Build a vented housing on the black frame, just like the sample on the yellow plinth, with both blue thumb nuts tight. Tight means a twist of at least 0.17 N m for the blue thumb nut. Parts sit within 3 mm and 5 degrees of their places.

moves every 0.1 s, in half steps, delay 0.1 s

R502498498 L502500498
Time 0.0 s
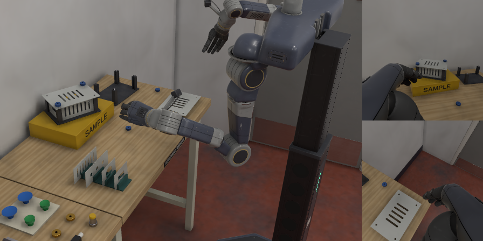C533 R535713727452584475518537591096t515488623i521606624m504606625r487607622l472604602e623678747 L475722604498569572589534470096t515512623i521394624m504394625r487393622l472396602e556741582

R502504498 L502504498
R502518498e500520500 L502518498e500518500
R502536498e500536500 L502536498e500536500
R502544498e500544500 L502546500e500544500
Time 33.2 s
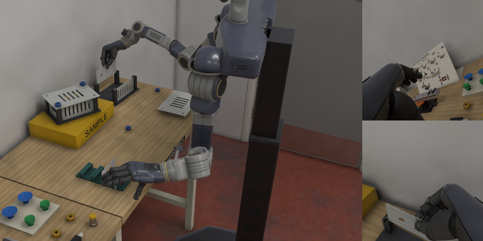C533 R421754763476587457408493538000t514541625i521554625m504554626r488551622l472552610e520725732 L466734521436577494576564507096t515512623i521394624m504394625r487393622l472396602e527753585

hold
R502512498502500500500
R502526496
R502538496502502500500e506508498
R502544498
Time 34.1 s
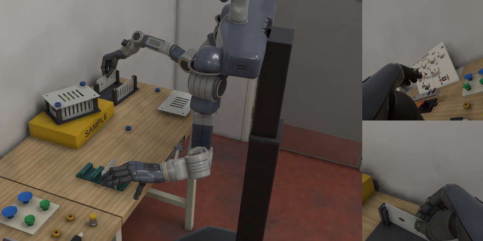C533 R421766763476587458408493539000t515541624i521554625m504553625r488551622l472552610e521728730 L466734521436577494576564507096t515512623i521394624m504394625r487393622l472396602e527753585

Rt500502500i500499500
Rt500499500i500501500m500501500r500501500l500501500
R502498500t500498500i500502500m500503500r500503500l500503500
Rt500497499i500504499m500504500r500504500l500504500
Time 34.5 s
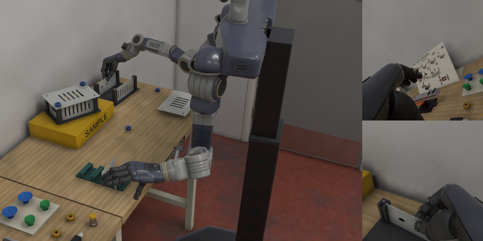C533 R421770762475587458408493539000t514540625i521555626m504554625r488551622l472552610e521728729 L466734521436577494576564507096t515512623i521394624m504394625r487393622l472396602e527753585

Rt500496500i500505500m500505500r500505500l500505500
Rt500493500i500506500m500506500r500508500l500509500
Ri500504500r500508500l500508500
Rl500506500
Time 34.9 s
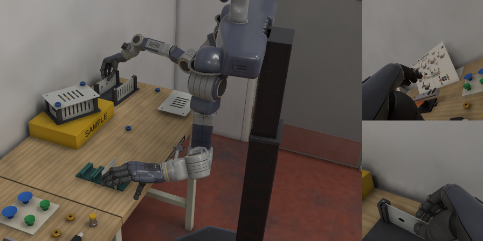C533 R421770762475587458408493539009t515536625i521560625m504559625r488557622l473558610e521728730 L466734521436577494576564507096t515512623i521394624m504394625r487393622l472396602e527753585

Rr500502500
hold
hold
R504454494
R506414486
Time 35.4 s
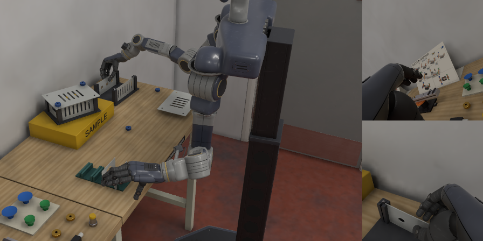C533 R421770762476587458408493539015t515532625i521562625m504562625r488562622l473564610e521728730 L466734521436577494576564507096t515512623i521394624m504394625r487393622l472396602e527753585

R515418456500498500500
R527446424
R533468405498498498500
R532482399
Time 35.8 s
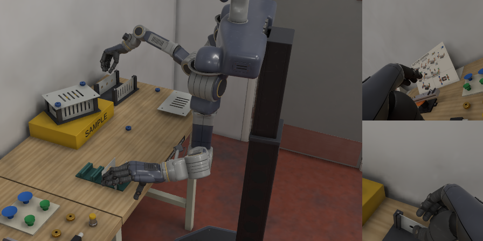C533 R424754753476588458408493538015t515532625i521562625m504562625r488562622l473564610e526733727 L466734521436577494576564507096t515512623i521394624m504394625r487393622l472396602e527753585

R532488397496498500500
R532488397
R532490397498498498500e529530462
R530490398498498498500
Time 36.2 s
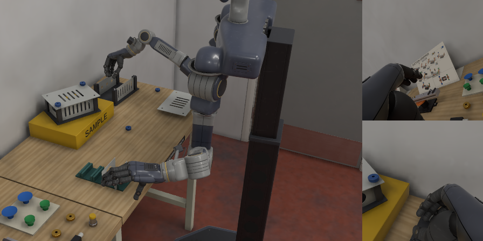C533 R432751731476587457408493538015t515532625i521562625m504562625r488562622l473564610e533742717 L466734521436577494576564507096t515512623i521394624m504394625r487393622l472396602e527753585

R528490398
R524492396498498500500
R520496396496498498500
R518496398
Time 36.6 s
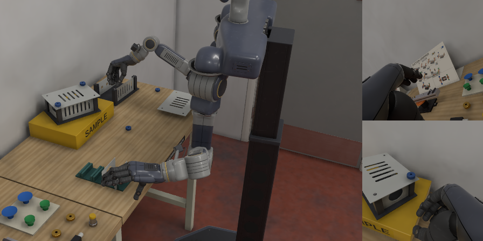C533 R437749711477587456408494538015t515532625i521562625m504562625r488562622l473564610e539748708 L466734521436577494576564507096t515512623i521394624m504394625r487393622l472396602e527753585

R516498398498498500500
R514498396
R512500396498498500500
R510500396498498498500
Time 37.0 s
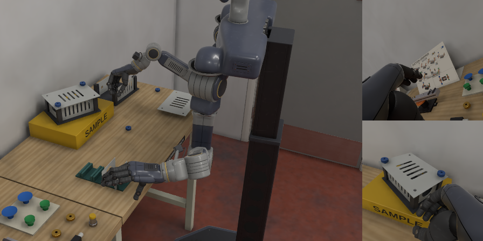C533 R441749686478586454407495537015t515532625i521562625m504562625r488562622l473564610e542751700 L466734521436577494576564507096t515512623i521394624m504394625r487393622l472396602e527753585

R508502396498498498500
R506502396498498500500
R506504396498498500500e478496498
R504504396
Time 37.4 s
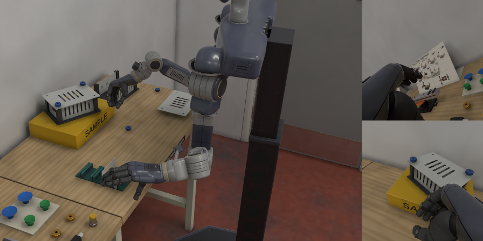C533 R443749665479586453407497536015t515532625i521562625m504562625r488562622l473564610e541751697 L466734521436577494576564507096t515512623i521394624m504394625r487393622l472396602e527753585

R502504396498500500500
R502506396496498500500
R502506396
R502506396
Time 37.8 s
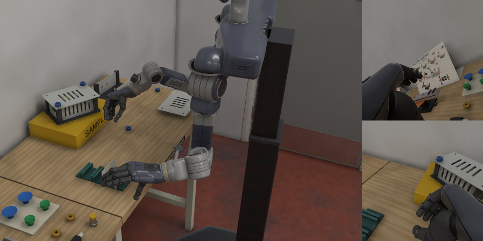C533 R444750639480585452406498535015t515532625i521562625m504562625r488562622l473564610e533749695 L466734521436577494576564507096t515512623i521394624m504394625r487393622l472396602e527753585

R502504396498500498500
R502504398496498498500
R502504398e447472463
R502506400e449470457
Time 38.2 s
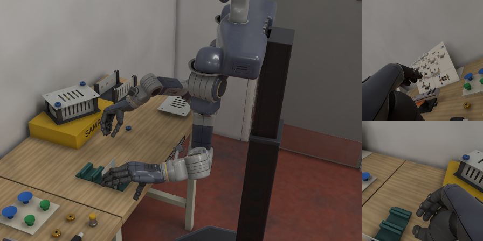C533 R444752618481585450406499535015t515532625i521562625m504562625r488562622l473564610e521745688 L466734520436577494576564507096t515512623i521394624m504394625r487393622l472396602e527753585

R502512404498500500500e459472451
R505520414
R503534446498498500500
R502544480
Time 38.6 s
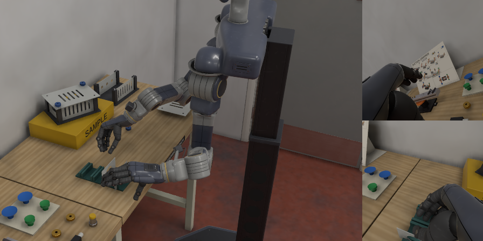C533 R444755593482584449406500534015t515532625i521562625m504562625r488562622l473564610e512738678 L466734520436577495576564507096t515512623i521394624m504394625r487393622l472396602e527753585

R504532498
hold
hold
hold
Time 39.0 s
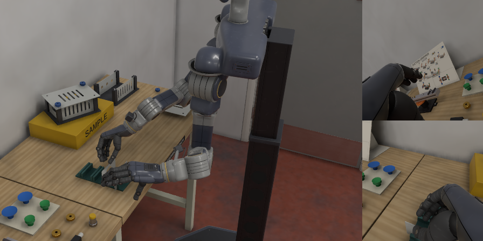C533 R444762590482584449406500533015t515532625i521562625m504562625r488562622l473564610e513739676 L466734521436577495576564507096t515512623i521394624m504394625r487393622l472396602e527753585

hold
hold
R502498504
R502498506
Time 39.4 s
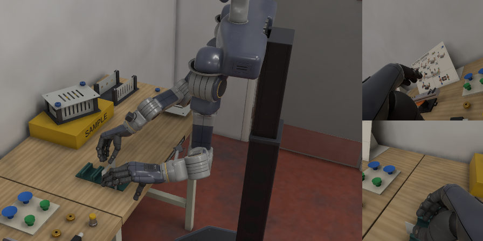C533 R444762590482584449406500533015t515532625i521562625m504562625r488562622l473564610e513739677 L466734520436577495576564507096t515512623i521394624m504394625r487393622l472396602e527753585

hold
R502498502
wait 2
R502516500
R502532502
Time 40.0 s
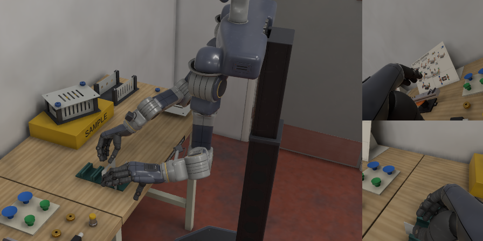C533 R444761591482584449406500533015t515532625i521562625m504562625r488562622l473564610e513739677 L466734520436577495576564507096t515512623i521394624m504394625r487393622l472396602e527753585

R504540502
R502534502
R502520502
R502506502
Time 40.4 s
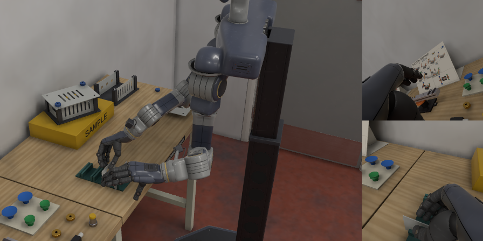C533 R444769591482584449406500533015t515532625i521562625m504562625r488562622l473564610e515741677 L466734520436577495576564507096t515512623i521394624m504394625r487393622l472396602e527753585

hold
Rt500505500i500497501m500496501r500496500l500495500
Rt500506500r500495500l500494500
Rt500506500i500495500m500495500r500495500l500494500
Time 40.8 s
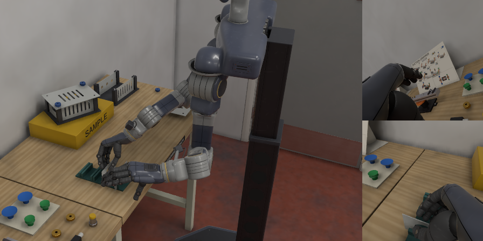C533 R444770591482584449406500533014t515532625i521562625m504561625r488562622l473563610e515741677 L466734520436577495576564507096t515512623i521394624m504394625r487393622l472396602e527753585

Rt500505500i500493500m500494500r500495500l500494500
Rt500505500i500493500m500494500r500495500l500494500
Rt500505500i500494500m500494500r500495500
Rt501505499i500496499m500498499r500493500l500496500
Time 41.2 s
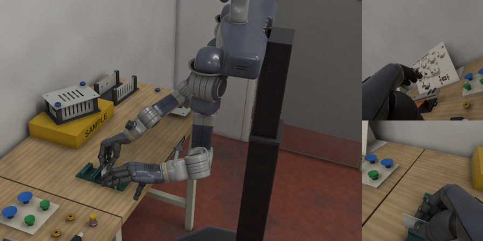C533 R444770591482584449406500533000t515539625i521555626m504554626r488555622l472555610e515741677 L466734520436577495576564507096t515512623i521394624m504394625r487393622l472396602e527753585

Rt501510496i500494497m500498498l500496500
Rt502516493i499492496m500497497
hold
Ri499491497m501496499r500499500l501498499
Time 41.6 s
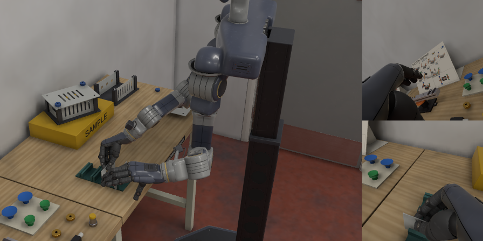C533 R444770591482584449406500533000t515541624i521554626m504552625r488548622l472551610e515741677 L466734520436577495576564507096t515512623i521394624m504394625r487393622l472396602e527753585

R502494502t501514495m501496499
R502474502
R502452502
R504434502e478484496
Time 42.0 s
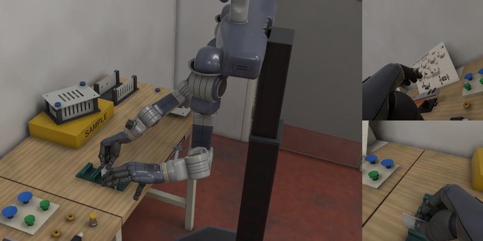C533 R444768591482584449406500533000t515541624i521553626m504552625r488547622l472550609e515741677 L466734520436577495576564507096t515512623i521394624m504394625r487393622l472396602e527753585

R504428500e474482494
R502452500e482488494
hold
hold
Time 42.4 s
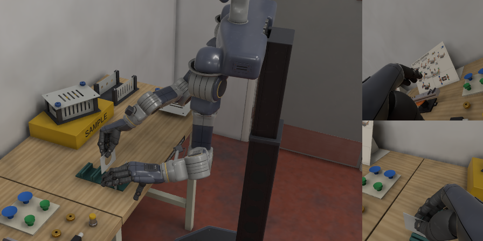C533 R444755591482584449406500533000t515541624i521554626m504552625r488547622l473549609e511738676 L466734520436577495576564507096t515512623i521394624m504394625r487393622l472396602e527753585

R502498502
R502496510500502500500
R503492548500512500500t501512496i499492497m500497499
R503488588500522500500t501511496m500498499
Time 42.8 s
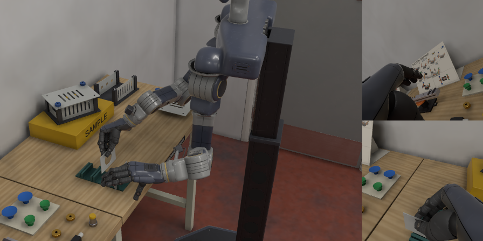C533 R444755591482584449406500534000t515541624i521554626m504552625r488547622l473549609e511738676 L466734520436577495576564507096t515512623i521394624m504394625r487393622l472396602e527753585

R504486608500528500500i500493497
R502484610502528498500t501510496
R502486610502528498500t501510497e529516534
R502486608502528498500
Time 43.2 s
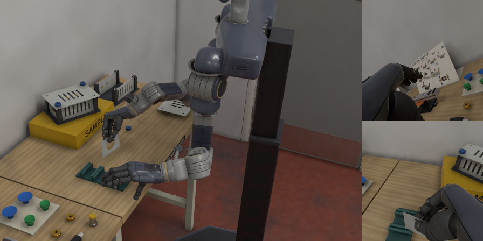C533 R444752613473584453414501551000t515541624i521554626m504552625r488547622l473549609e518743684 L466734521436577495576564507096t515512623i521394624m504394625r487393622l472396602e527753585

R502486608502528498500
R502486608502528498500
R502486610502528500500t500509497i499494498
R502486610502528500500
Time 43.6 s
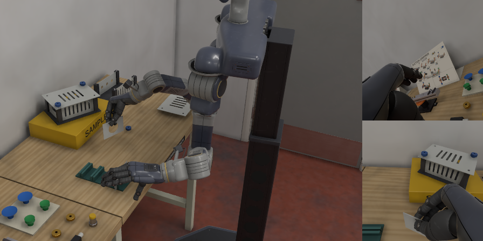C533 R443749637465585461427501568000t515541625i522554626m504552625r488547622l473549609e525747690 L466734520436577495576564507096t515512623i521394624m504394625r487393622l472396602e527753585

R502486608502528498500
R500486606502528498500e510502518
R500486606502528498500
R502486608502528498500
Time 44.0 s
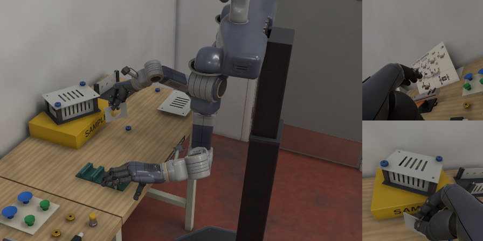C533 R442747661458586470443501582000t515541625i521554626m504552625r488547622l473549609e530748693 L466734520436577495576564507096t515512623i521394624m504394625r487393622l472396602e527753585

R502486608502528498500
R502488606502528498500
R502490606502528500500
R502490608502528500500l499500500
